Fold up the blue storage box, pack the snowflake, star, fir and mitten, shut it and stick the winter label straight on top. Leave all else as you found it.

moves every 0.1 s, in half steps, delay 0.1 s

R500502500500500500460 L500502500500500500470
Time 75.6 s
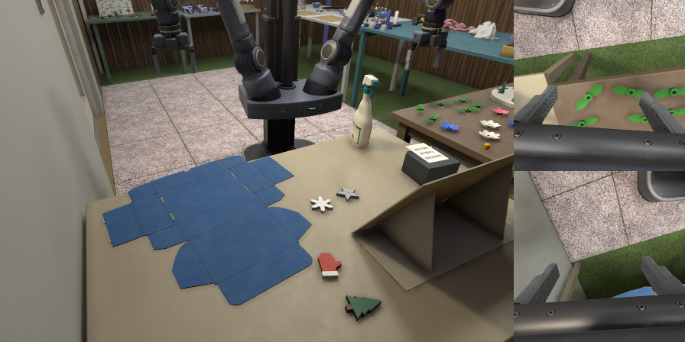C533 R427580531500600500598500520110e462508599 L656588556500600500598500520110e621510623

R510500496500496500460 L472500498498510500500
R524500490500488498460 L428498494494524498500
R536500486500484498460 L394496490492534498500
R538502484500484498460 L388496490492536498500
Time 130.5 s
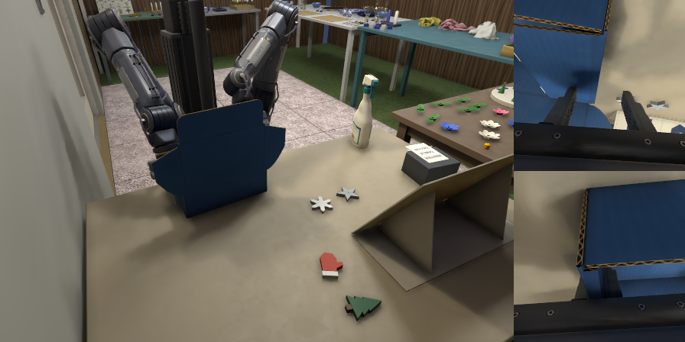C533 R444636418520589459588502547009e394537491 L496622445528578444588503548060e518540534

L500568500532500490500
L502560502534500492500
L502538504524498494500
hold
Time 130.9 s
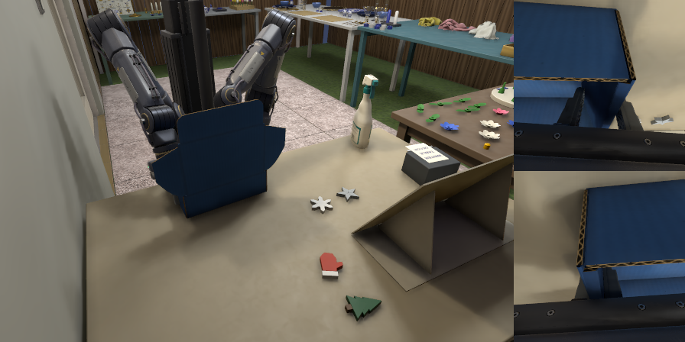C533 R444636418520589459588502547009e394537491 L495633445533586461588488547039e515545522

hold
hold
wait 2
L508506504502500500461
L512506504
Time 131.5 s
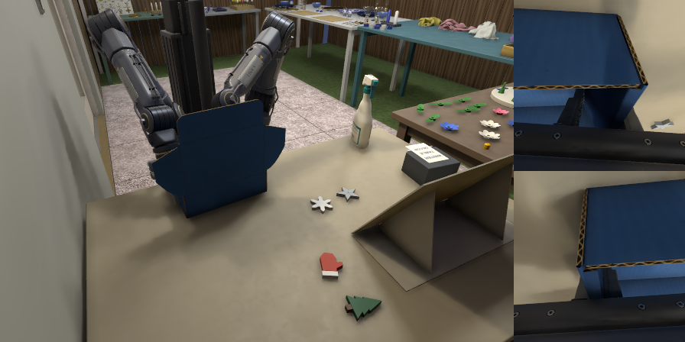C533 R444636418520589458588502547009e394537491 L495634445533586462587487547039e515545522

L514506504
L516504504500500498500
L516504504496500504500
L514504504494498510500
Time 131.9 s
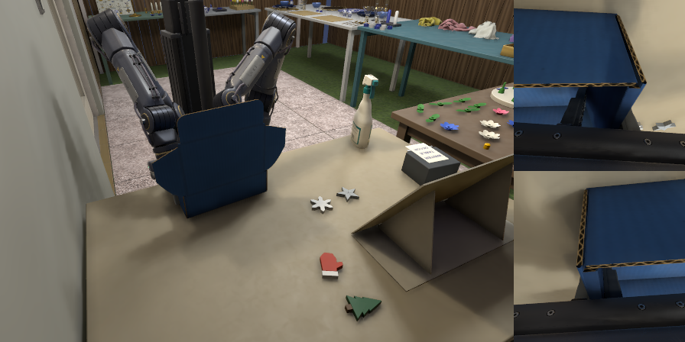C533 R444636418520589458588502547009e394537491 L495634445531587461588489546026e518545524

L508506502494498512500
L502506500494498510500
hold
L504506502500498500500
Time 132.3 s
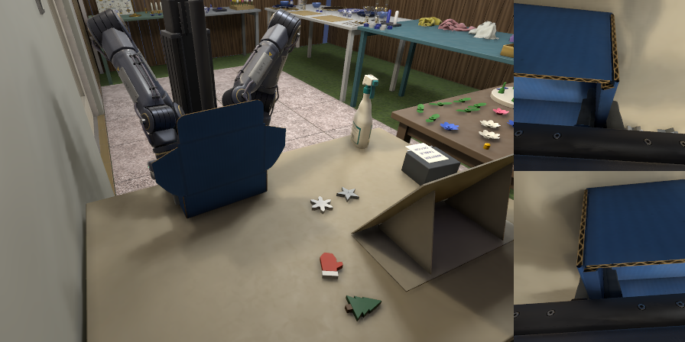C533 R444636418520589458589502546009e394537491 L496634445522588457589500546008e521544527

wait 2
R492514496494500502507 L504516502500498498507
L504526502502498496500
L504536502
L504544502502500494500
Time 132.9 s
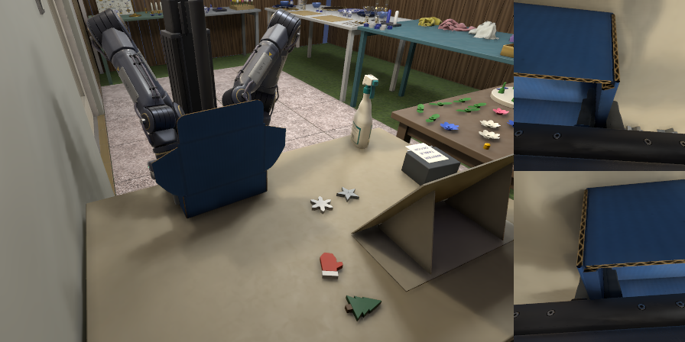C533 R444636418520589458589502546009e394537491 L496634445523587457589499546009e520544526

L506540502502498494500
R492512496494502500518 L504528502502498496518
R492508496 L504516500
R494504496 L504500500
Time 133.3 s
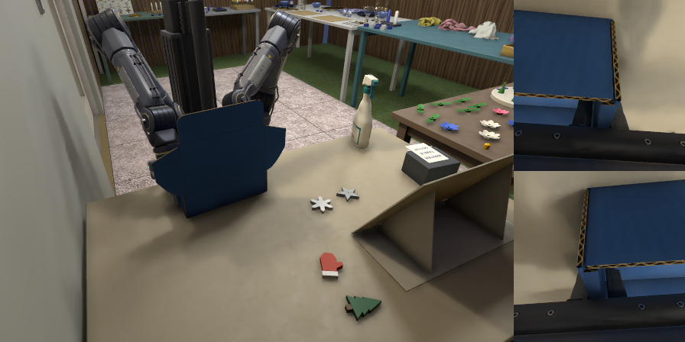C533 R444636418520588458589502546027e394537491 L496636446523588459589498546027e520545525

R494502498 L504498498
hold
L504502500
hold
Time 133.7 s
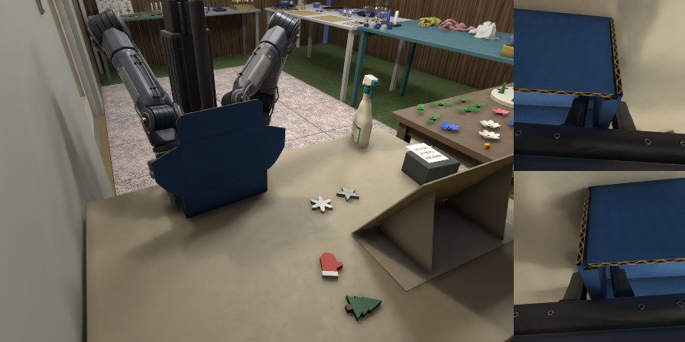C533 R444636417519588457589503546027e394537492 L496636445525588459589497546027e520545525

R496504500500498500500 L502500500500498500500
R498492500508498504500 L502490500508500506500
R502480500518500506492 L502478498516500514492
R508468502526500508500 L502468498522500518500
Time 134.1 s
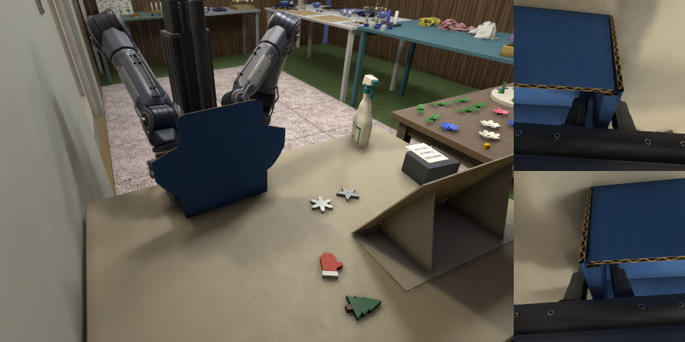C533 R443634417518590460589503546027e394537491 L497634445522590462589497546027e522545525

R508470504526500508500 L500470500522500516500
R506482502516498506492 L498482500514500510492
R502494502
R500500502502500500495 L500502502500500502495
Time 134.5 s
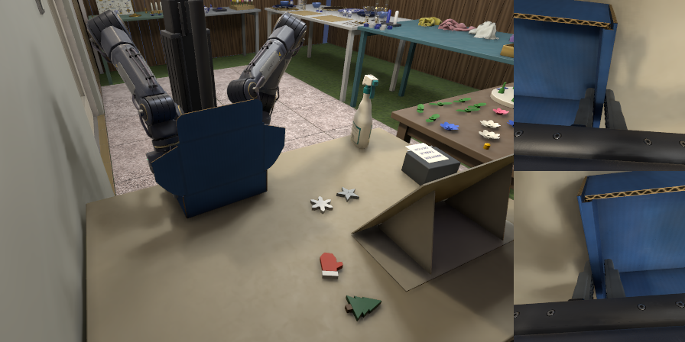C533 R445629418513596474588500547012e395538488 L496629445514596474589500546011e525547524

hold
R500502500500500500497
hold
R500502502500500500497 L500502500500500500497
R500502502500500500497 L500502500500500500497
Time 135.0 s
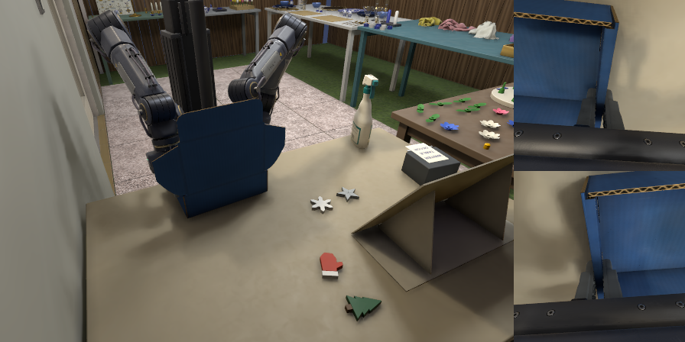C533 R445629418514596474589500547009e395538488 L497629445513596474589500546009e525547524

R500500502500500500497 L500500500500500500497
R500492502500500500497e498490500 L500492500500500500497e504494498
R500480502500500500497e498478500 L500480500500500500497e504480498
R500468502500500500497e500466498 L498468500500500500497e502468498
R500460502500500500497e500460500 L498460502500500500497e500460500
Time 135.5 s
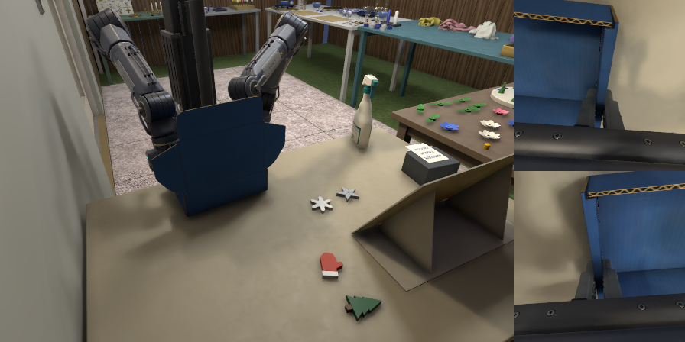C533 R445626418514596474589500546008e395534488 L497626445513596474589500546009e526543524

R500450500500500500497e500456504 L498450502500500500497e498456502
R500448500500500500497e498456504 L500448502500500500497e498454504
R500450500e498456504 L500450502e500454502
R500458502e500458502 L500458500498500500497e500458500
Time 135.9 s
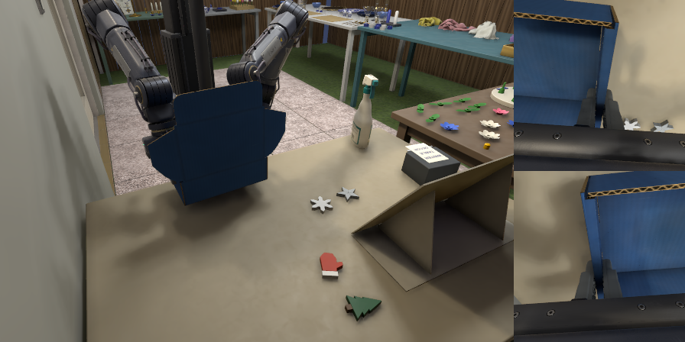C533 R445616418514596475589500546008e394525489 L497615445513596474589500546009e526534525

R500460502498500500497e500458500 L500460500e500458500
R500458502e500456500 L500460502500500500497e500456500
R500456502500500500497e500456500 L500456502500500500497e500456500
R500460500500500500497e500458498 L500460502500500500497e500458498
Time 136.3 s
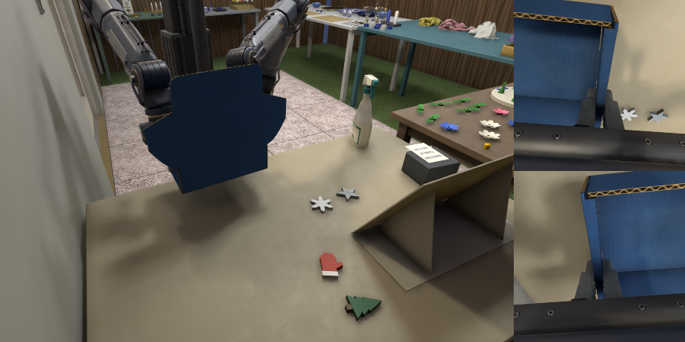C533 R445607418513596474589500546008e394516489 L497606445513596474589500546009e526525525

R500460500e500456498 L500458500e500458498
R500460502e500456500 L498458500e498458498
R500456502500500500497e500456502 L500456502500500500497e500456500
R500458502e500456500 L498458502e500456500
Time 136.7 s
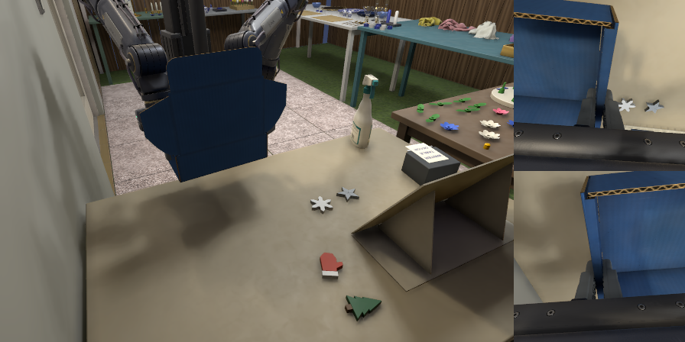C533 R445598418513596474589500546008e394507489 L497597445513596474589500546009e526516525

R500456502500500500497e500456500 L500456502e500456500
R500458502e500456500 L500458502498500500497e500456500
R500460502e500458500 L500460502e500458500
R500458500e500458500 L500458500500500500497e500458500
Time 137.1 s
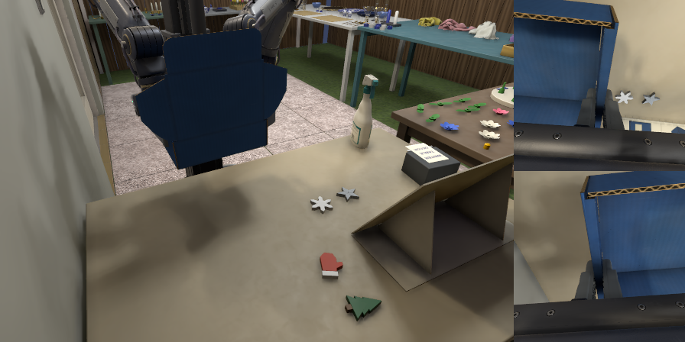C533 R445589418514596474589500546008e394497489 L497588445513596474589500546009e526507525

R500458500e500458500 L500458500e498458500
R500460502e500458498 L500460502500500500497e500458500
R500468502e500458496 L500468502498500500497e500458498
R500478502e502466494 L500478502e500468496
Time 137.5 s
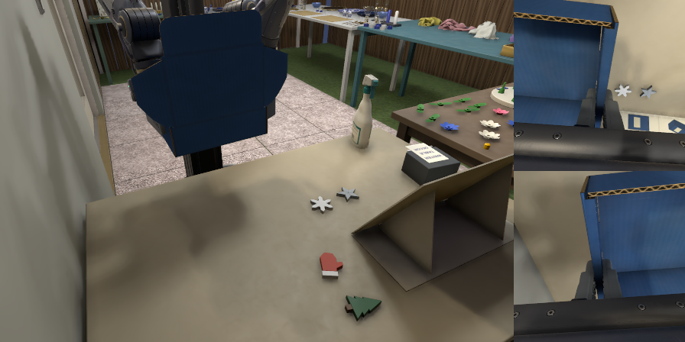C533 R445580418514596475589500546008e394489489 L497580445513596474589500546009e526498525

Re502482496 Le500484496
R500498502
R500500502500500500497
L498498500498500500497
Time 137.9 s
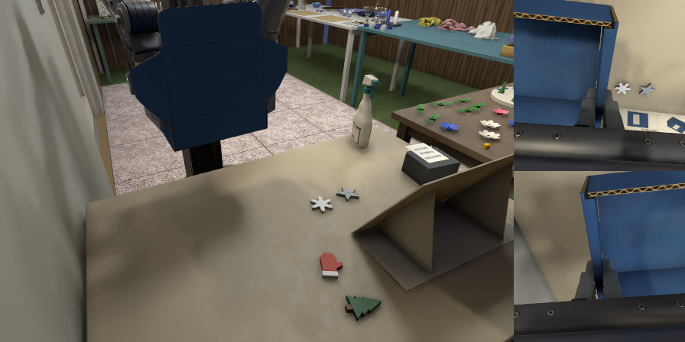C533 R445578418514596474589500546008e395487488 L497578445513596474589500546009e526496524

L498498500500500500497
hold
hold
L500500502
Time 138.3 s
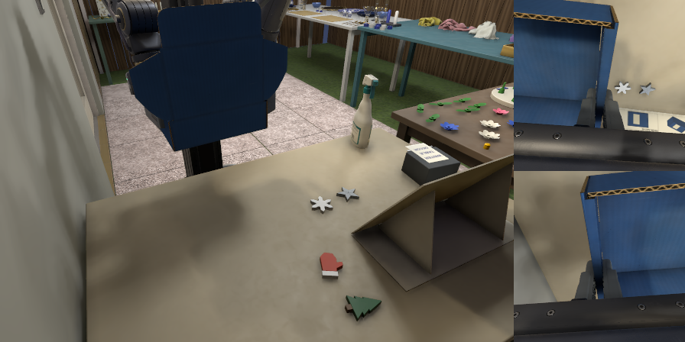C533 R445578418514596474589500546008e395487488 L497578445513596474589500546009e526496524

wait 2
B502501498
R500500502500500500497 B507504490
R500500500500500500497 B517509477
B528513463
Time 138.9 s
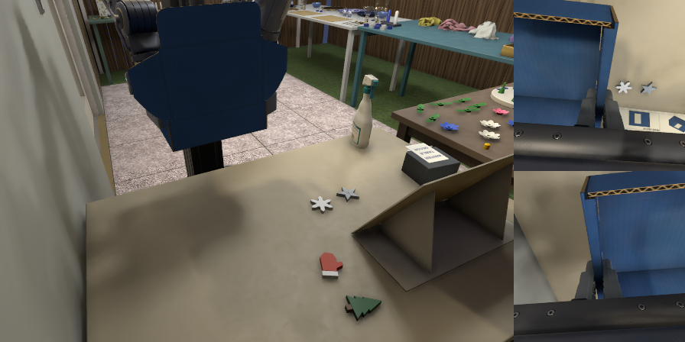C533 R443578416513596474590500543008e396487488 L496578442513596474590500543009e528496520

R502500500500500500497 B538517451
B546521440
R502500500500500500497 L502500500500500500497 B553524431
R502500500500500500497 L502500500 B556524427
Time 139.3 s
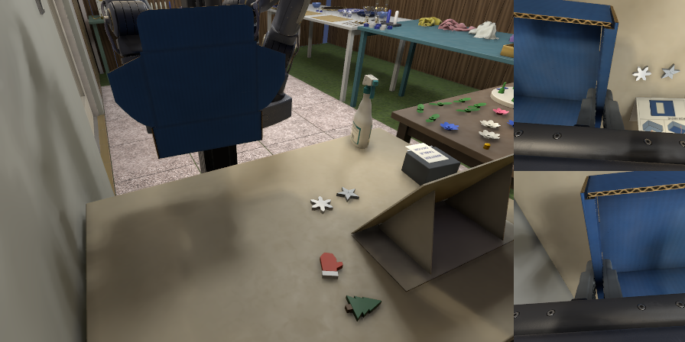C533 R438578408508596472596500528008e403487487 L495578424508596472596500528009e539496496

R500500500500500500497 B559525424
B560526422
B558525425
R500500502500500500497 B555523429
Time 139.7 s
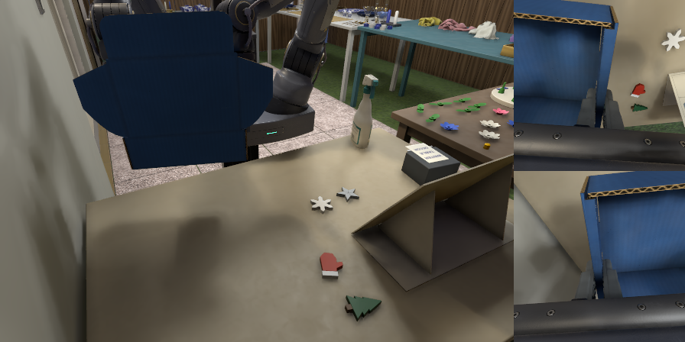C533 R429578399502596471600500506008e412487484 L488578402501596471600500506009e546496463

R500502502500500500497 B549521437
B541518446
B531515458
R496500504500500500497 B520510472
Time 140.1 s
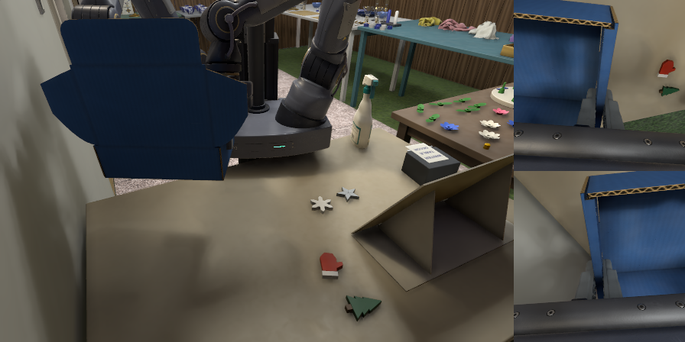C533 R421578393497596471599500490008e418487480 L480578387497596471599500490009e547496438

R498498504498500500497 B511505485
R498500502500500500497
hold
hold
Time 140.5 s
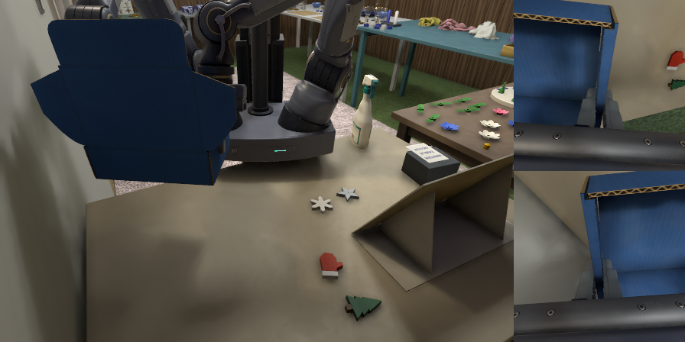C533 R419578393497596471599500487008e418487480 L478578386496596471599500487009e547496434

L498502502498500500497
L498500502498500500497
R498500502500500500500 L498500502
hold
L498500502500500500497
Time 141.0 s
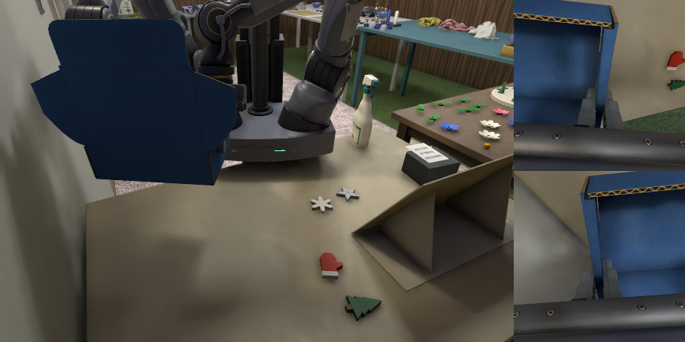C533 R419578393496596471599500488008e419487480 L478578385496596471599500487009e547496434

L498500502500500500497
L498500502500500500497
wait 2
R520530490500502500500 L520530484500502500500
R540560476500504500500 L540560468498504500500
R552576468500506500500 L552576456500504500500
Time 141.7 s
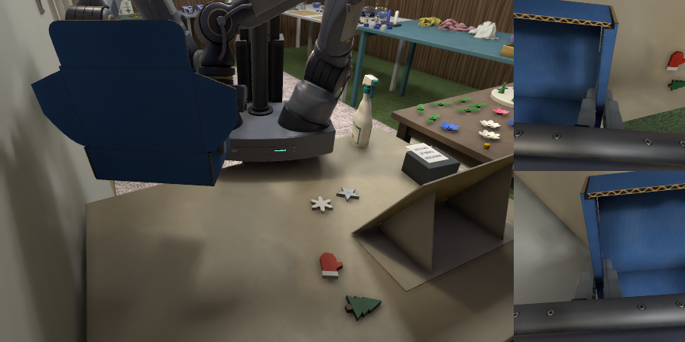C533 R422582391496596471599500486008e417488474 L480582383496596471599500486009e548497432

R552574470 L550572458498504498500
R550572472500504500500 L550572460498504498500
R550572472500504500500 L550572460498504498500
R552574470500504500500 L550572458
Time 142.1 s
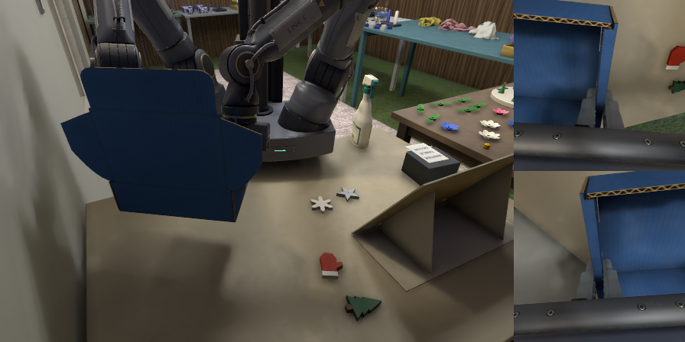C533 R433597384495596472598500483008e417492457 L491597374495596471598500483009e552502426

R552574470500504500500 L550572458498504498500
R550574470500504500500 L550572458e522542462
R550574470500504500500 L550572460498504500500e524546460
R546572474500504500500 L546572462e516544464
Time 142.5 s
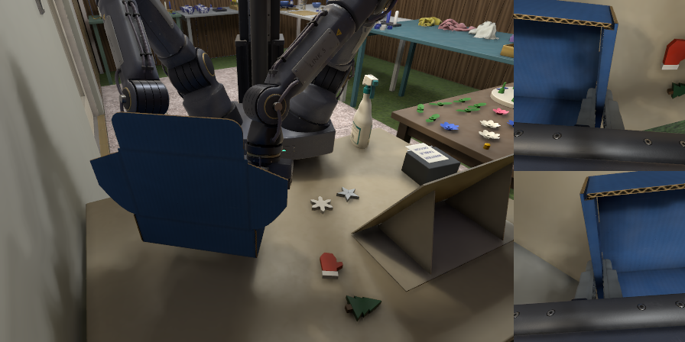C533 R444613377494596472598500479008e424499438 L501612365494596472598500479009e556511418

R542574476500504500500 L542574466498502498500e508544466
R524564486 L524562480e498538472
R508550496500500500516 L508548492500500500516e490528480
R498526502 L500526500500500500500
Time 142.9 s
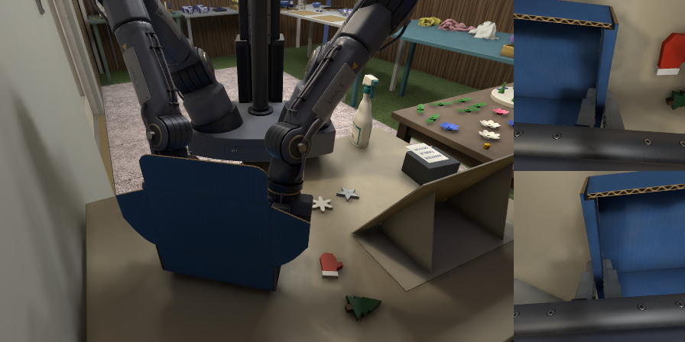C533 R451627373493596472597500477008e432506426 L508627359493596472597500477009e557518413

R498510502
hold
hold
hold
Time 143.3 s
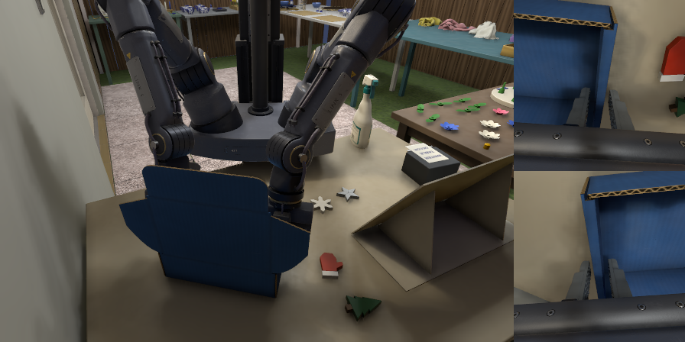C533 R451629373493596472597500477024e433507426 L508629359493596472597500477025e556519412

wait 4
R496498502 L496500502
hold
hold
hold
